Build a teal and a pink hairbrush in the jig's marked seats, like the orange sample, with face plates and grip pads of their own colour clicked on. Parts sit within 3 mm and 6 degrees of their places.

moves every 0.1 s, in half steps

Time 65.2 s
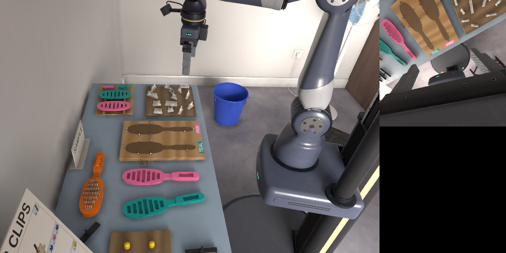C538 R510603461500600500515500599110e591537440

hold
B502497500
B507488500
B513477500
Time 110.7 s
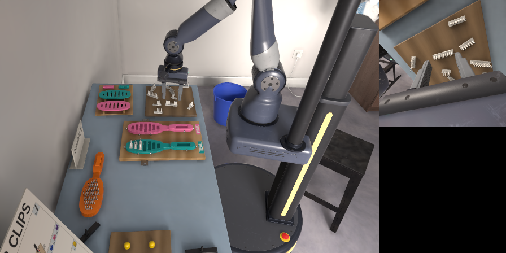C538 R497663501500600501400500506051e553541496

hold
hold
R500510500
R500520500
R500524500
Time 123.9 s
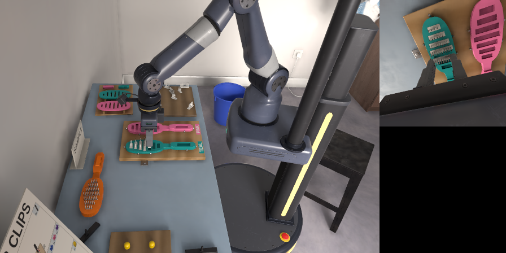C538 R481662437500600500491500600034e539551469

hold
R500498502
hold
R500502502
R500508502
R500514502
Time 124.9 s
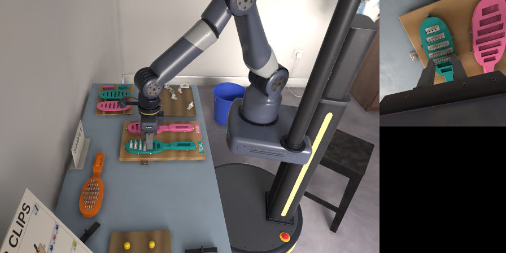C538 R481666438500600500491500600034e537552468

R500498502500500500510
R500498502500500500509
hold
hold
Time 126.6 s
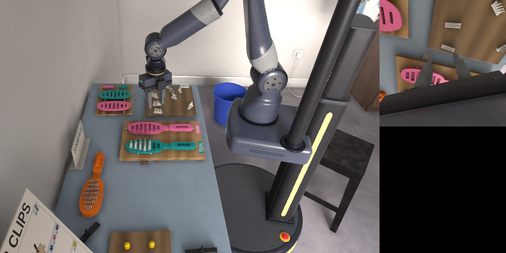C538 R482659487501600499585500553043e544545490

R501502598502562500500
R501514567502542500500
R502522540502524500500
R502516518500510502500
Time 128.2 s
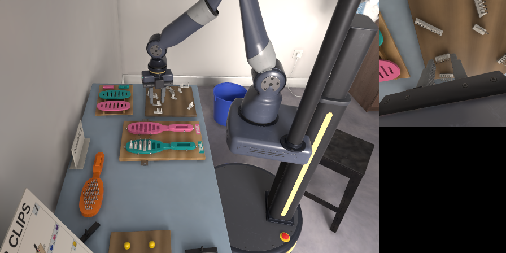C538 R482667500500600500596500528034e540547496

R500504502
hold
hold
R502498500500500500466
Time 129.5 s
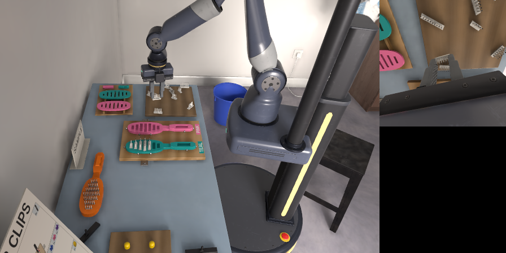C538 R482658497500600500594500534025e545544495

R505472424500452500500
R505490393500434498500
R507498380500424498500
R508500376500420500500
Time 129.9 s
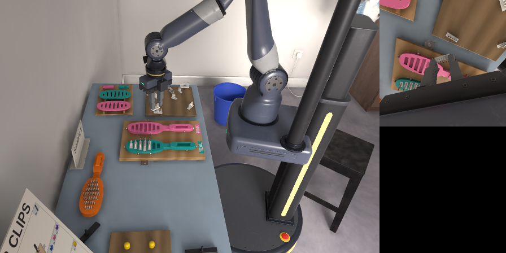C538 R483656477501600501571499570025e547544487

R508500376498422500500
R508500376498422500500
R507500382498424500500
R505502393498432500500
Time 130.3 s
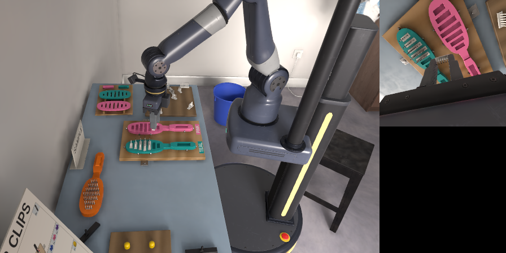C538 R484656448500600501514499599025e546546477

R504510418498448498500
R504520446500464498500
R503528475500482500500
R501528494
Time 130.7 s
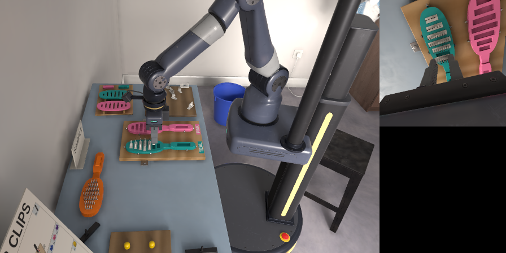C538 R485661437501600501491499600025e542549470

R500516502498500500500
hold
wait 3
R503498504
hold
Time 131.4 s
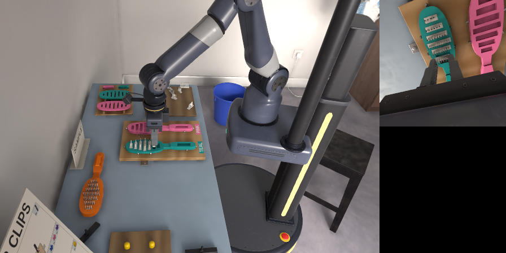C538 R485662438501600500492500600025e541550469

hold
hold
R501506504
R501512504
R501514504
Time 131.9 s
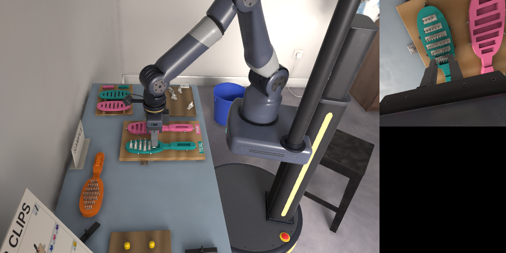C538 R485664438501600500492500600025e541550469

R500514502
R502508502
hold
hold
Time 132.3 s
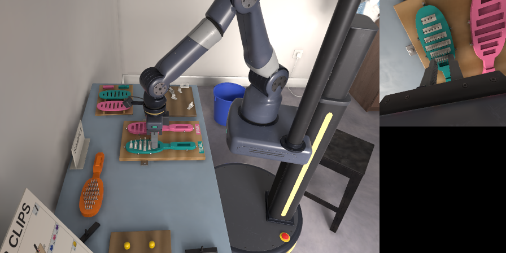C538 R485665438500600500491500600025e540551468

R500498502500500500510
R500498502500500500509
hold
hold
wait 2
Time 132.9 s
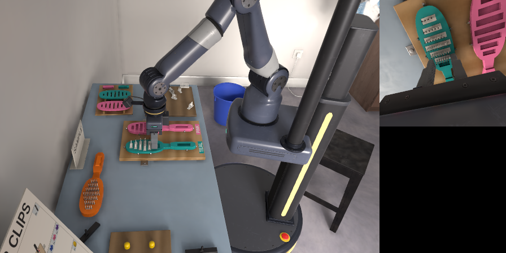C538 R485665438500600500491500600034e540551469

R502474502
R503452505500498500500
R506462531500488500500
R512488561500478500500
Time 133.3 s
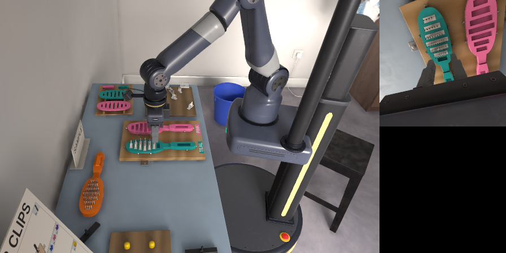C538 R485659441500600500488500599034e543548472

R518498592500466500500
R521498616500456500500
R523498628500450500500
R526500629500450500500
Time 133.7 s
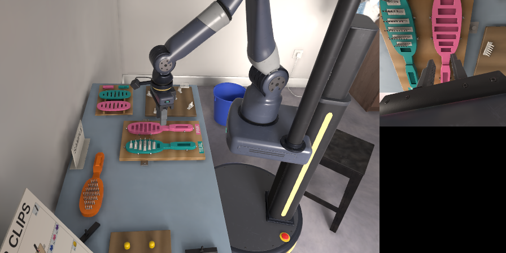C538 R490659464500600500458501591034e549543482

R526500629502450500500
R524498630502450502500
R524498630502450502500
R523500628502452500500
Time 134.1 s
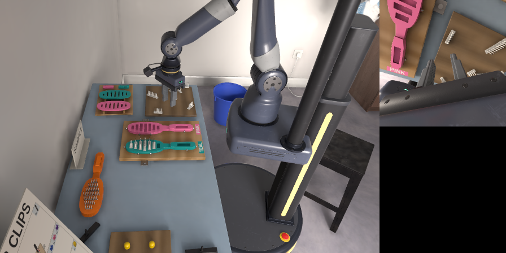C538 R495659492500600499428500569034e554541493

R521502614502456500500
R517504597502464500500
R513514567502474500500
R507524537502486500500
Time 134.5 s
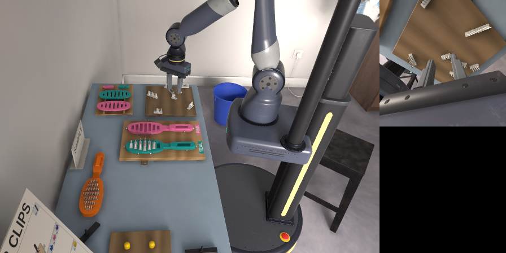C538 R499660511500600499413500549034e555541499

R503516516502494500500
R499506506
R500500502
hold
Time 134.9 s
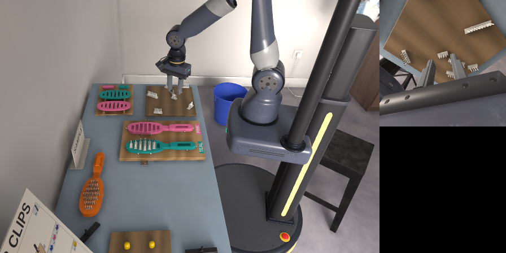C538 R499663514500600500410500545034e553541501

hold
hold
R500500500
R500500498
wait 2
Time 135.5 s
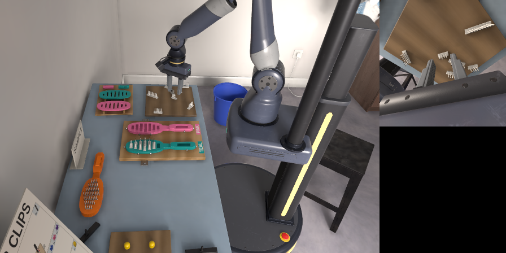C538 R499663514500600500411500545034e553541500

hold
R500508502500500500491
R500518502
R502524502
R502522502
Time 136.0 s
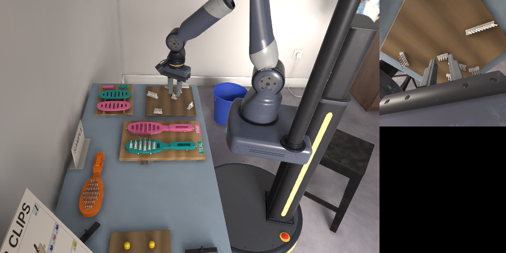C538 R499666514501600500411500545025e550542501

R502514500
hold
hold
R500498502
R500498502500502500475
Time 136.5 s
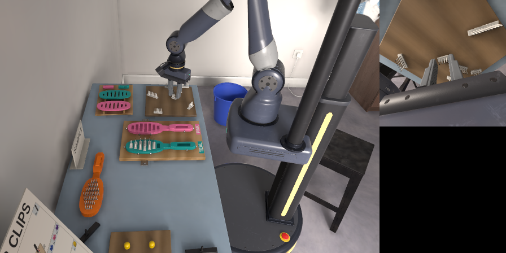C538 R499668514500600500411500545025e549543501

hold
hold
hold
hold
hold
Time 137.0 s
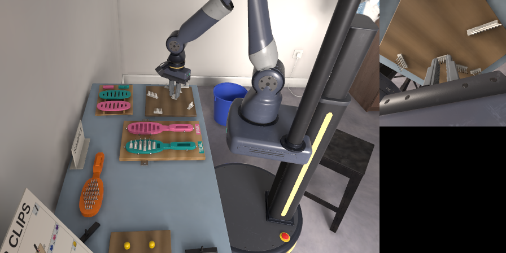C538 R499668514500600500411500545016e549543501

R500474500
R500448498
R498444482500506502500
R496454460500516500500
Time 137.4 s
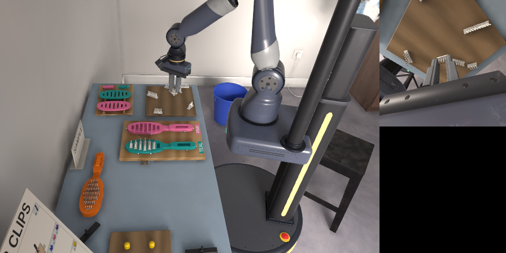C538 R499660512500600500412500547016e556540499

R491472424500528500500
R485488393500540500500
R484498379498546500500
R483500375498548500500
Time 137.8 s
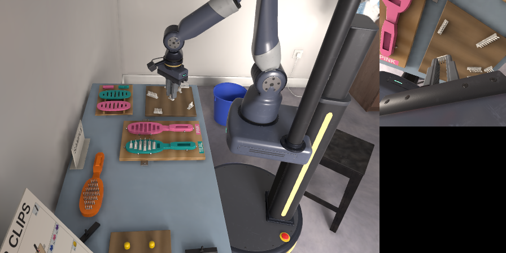C538 R496656492500600501428499569016e557540492

R483500375498550500500
R483500375498550500500
R484500377496548501500
R483500375496548501500
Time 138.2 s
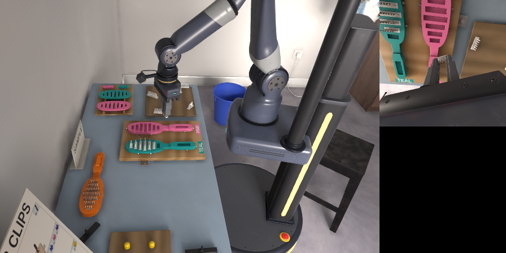C538 R492656464500600501458499591016e553542483

R485502381498546500500
R487504394498542500500
R490512418498532498500
R493520444498522498500
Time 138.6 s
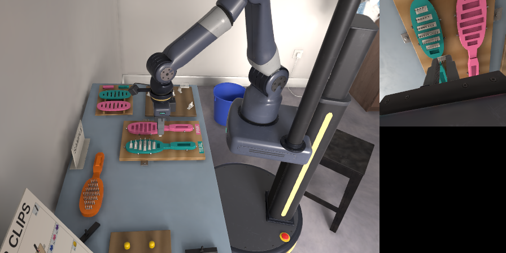C538 R489656443500600501485499599016e547546473

R497528474
R498528492
R500516502
hold
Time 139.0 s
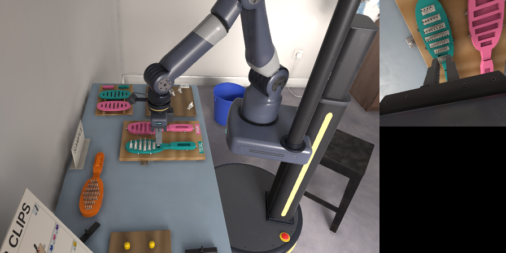C538 R488662438501600500492500600016e543549470

hold
hold
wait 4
R503506504
R503512504
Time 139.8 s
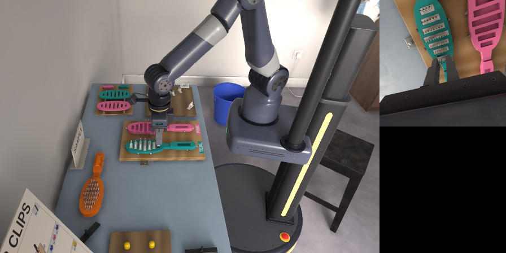C538 R488663438501600500491500600016e543549470

R503514504
R500512502
R500508502
hold
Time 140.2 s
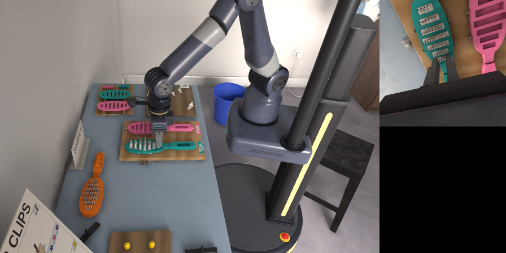C538 R488665438501600500491500600016e542550469

hold
hold
R502498502500500500510
R502498502500500500509
hold
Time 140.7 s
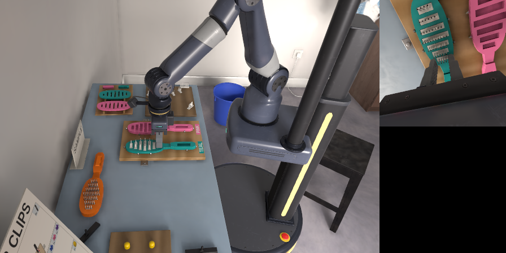C538 R489665438501600500491500600025e542550469

hold
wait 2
R500474502
R501452506
R506462529500496502500
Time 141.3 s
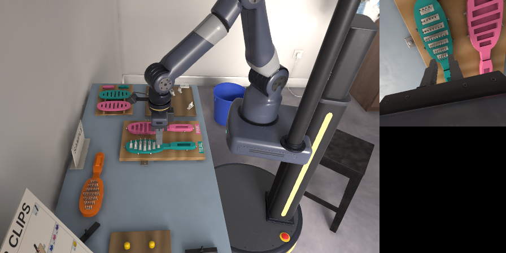C538 R489660439501600500491500600025e545548471

R510488559500492500500
R517498595500486500500
R521498616500482500500
R523498626500480500500
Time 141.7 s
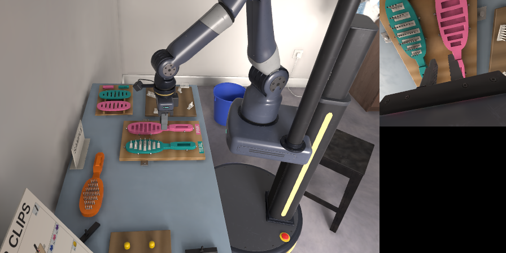C538 R492659457500600500482500598025e550543480

R523498628500480500500
R523498628502480500500
R524500630502480500500
R523500628502480500500
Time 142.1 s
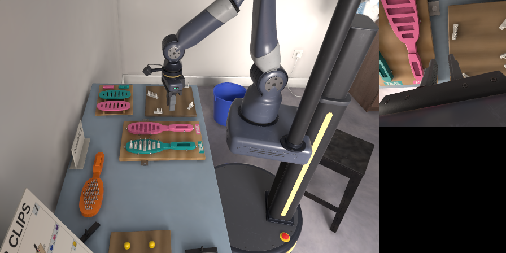C538 R497659485501600499467501594025e555540490

R521498628502480502500
R521500628502480502500
R521500626502480500500
R521502614502482500500
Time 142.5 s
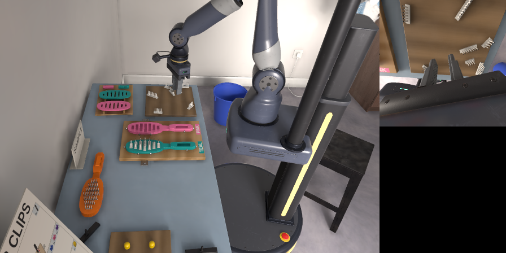C538 R502659512500600499453501588025e558539499

R517506597502484500500
R511516567502490500500
R505522538502494500500
R503516518
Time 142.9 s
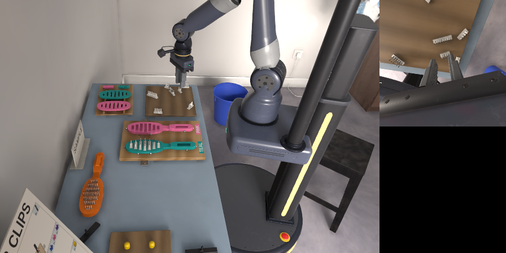C538 R504662527500600499446501584025e556541505

hold
hold
R500500500
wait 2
R500500498
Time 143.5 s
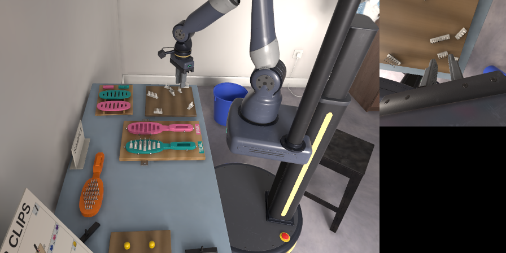C538 R505663528500600500446500584025e556541505

hold
hold
R500500500
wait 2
R500508502
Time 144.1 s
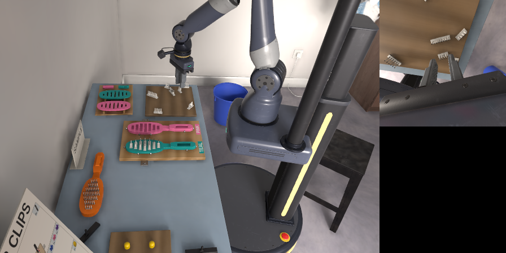C538 R504663527500600500446500584025e555541505

R500518502
R502524502
R502522500
R502514500
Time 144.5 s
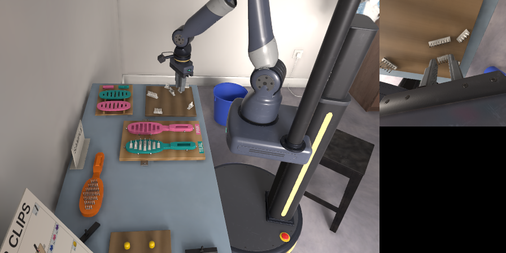C538 R504668528500600500446500584025e552543507

hold
hold
hold
R500498500500502500475
hold
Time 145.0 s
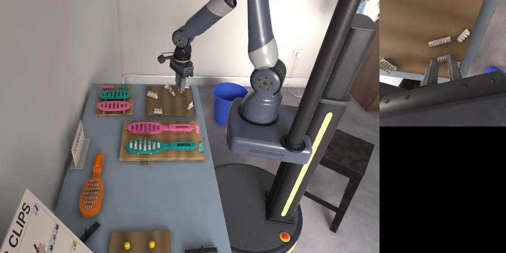C538 R505668528500600500446500584018e551543507

hold
hold
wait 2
R500474502
R498448498
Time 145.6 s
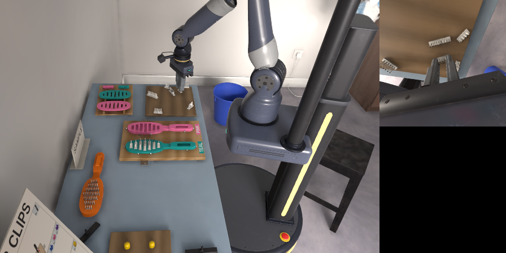C538 R504666528500600500446500584016e553542506

R491444484500502500500
R479456463500508500500
R460474432500514500500
R444490405500520500500
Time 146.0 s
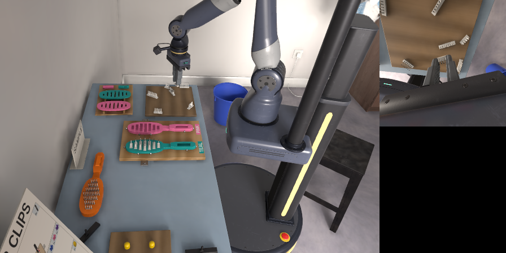C538 R499656519500600501451500587016e558540501

R436498392498522500500
R435500388498522500500
R435500387498524500500
R433500389498524500500
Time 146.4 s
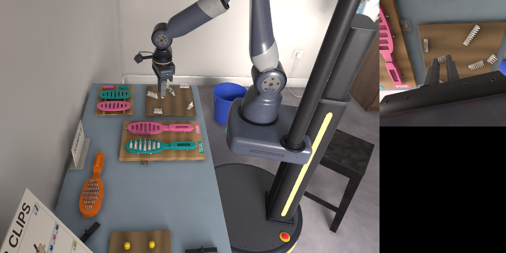C538 R485656495501600501467499594016e549543494

R434500391498522500500
R436502390498522500500
R439502396498522502500
R444502405498520502500
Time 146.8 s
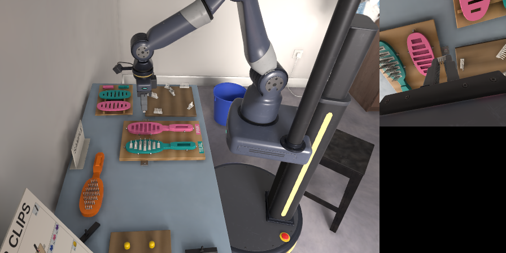C538 R472656475501600501481499598016e538548484

R457510427498516500500
R470522451498510500500
R485528476
R497528495
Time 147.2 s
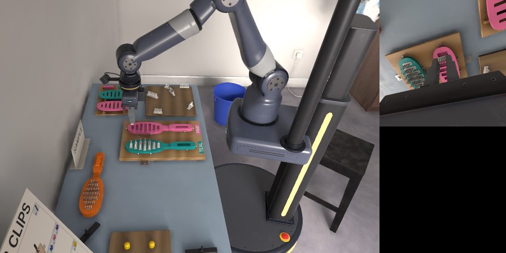C538 R464659460501600500491500600016e531554478

R502516502
hold
R502498502500502500500
hold
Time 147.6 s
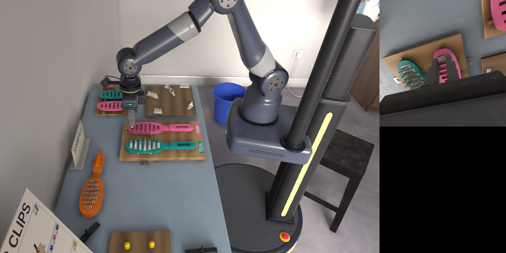C538 R464662460500600500492500600016e530555478

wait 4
R503498504
hold
hold
hold
